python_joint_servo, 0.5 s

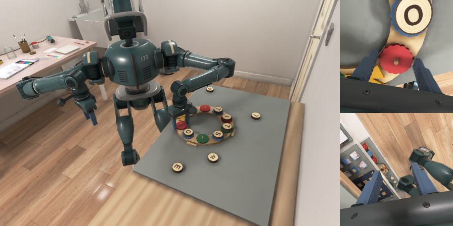R joints 99 58 -77 119 -76 105 -60, 373 -233 156, 0 0 -100, -84 -54 0, 54. L joints 88 49 -88 119 -92 91 -93, 393 178 40, 1 0 -100, 29 -96 0, 64. Torso joints 256. Base. Camera 1196 -4 760, -78 13 -62, 21 97 -7
right.servo_j([1.720, 1.018, -1.351, 2.081, -1.322, 1.831, -1.040])
right.gripper.move(0.054)
left.servo_j([1.536, 0.863, -1.541, 2.078, -1.601, 1.583, -1.630])
left.gripper.move(0.064)
torso.move(0.256)
base.move(0.000, 0.000, 0.000)

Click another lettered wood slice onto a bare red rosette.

left.servo_j([1.601, 0.810, -1.490, 1.989, -1.523, 1.654, -1.645])
left.gripper.move(0.061)
